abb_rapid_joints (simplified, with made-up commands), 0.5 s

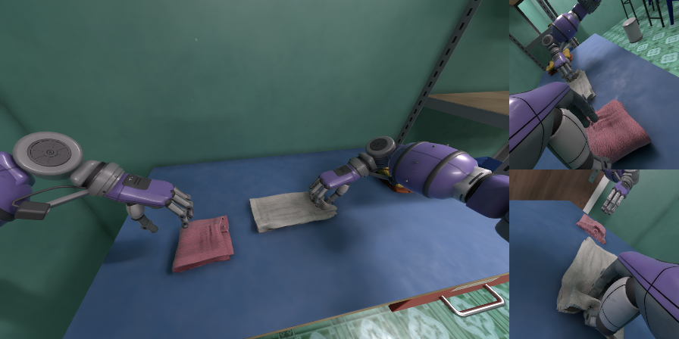R joints 91 68 -63 72 131 -77 -89, 502 -348 795, 3 22 -97, 14 96 22, 13, tips 16 36 122, 20 63 124, 4 65 124, -13 64 122. L joints 117 50 -81 100 119 -65 -53, 488 88 877, -1 -10 -99, 11 99 -11, 54, tips 15 -12 124, 22 -81 125, 4 -81 125, -13 -82 122. Torso joints 304. Base. Head -17 36. Camera 202 -26 1201, 78 -24 -58, -30 -95 0
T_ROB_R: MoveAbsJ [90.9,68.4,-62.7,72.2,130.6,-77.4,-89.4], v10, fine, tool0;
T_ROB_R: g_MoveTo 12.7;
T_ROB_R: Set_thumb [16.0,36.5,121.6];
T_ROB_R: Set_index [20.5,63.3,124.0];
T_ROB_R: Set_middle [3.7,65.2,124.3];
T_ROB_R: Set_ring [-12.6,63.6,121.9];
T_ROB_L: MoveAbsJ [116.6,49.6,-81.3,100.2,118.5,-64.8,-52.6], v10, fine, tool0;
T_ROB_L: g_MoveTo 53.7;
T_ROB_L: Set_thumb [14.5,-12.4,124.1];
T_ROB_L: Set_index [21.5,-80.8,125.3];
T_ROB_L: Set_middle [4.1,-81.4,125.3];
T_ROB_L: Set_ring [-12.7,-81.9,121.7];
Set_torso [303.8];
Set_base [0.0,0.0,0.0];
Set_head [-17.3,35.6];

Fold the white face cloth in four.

T_ROB_R: MoveAbsJ [87.8,66.6,-60.6,66.7,137.2,-80.1,-94.6], v50, fine, tool0;
T_ROB_R: g_MoveTo 0.0;
T_ROB_R: Set_thumb [16.3,41.9,120.3];
T_ROB_R: Set_index [20.5,58.6,122.9];
T_ROB_R: Set_middle [3.7,60.9,123.8];
T_ROB_R: Set_ring [-12.6,61.3,121.9];
T_ROB_L: MoveAbsJ [116.6,49.6,-81.3,100.1,118.5,-64.9,-52.6], v10, fine, tool0;
T_ROB_L: g_MoveTo 53.9;
T_ROB_L: Set_thumb [14.6,-12.2,124.1];
T_ROB_L: Set_index [21.4,-80.6,125.3];
T_ROB_L: Set_middle [4.1,-80.7,125.3];
T_ROB_L: Set_ring [-12.6,-82.1,121.7];
Set_base [-0.2,0.0,0.0];
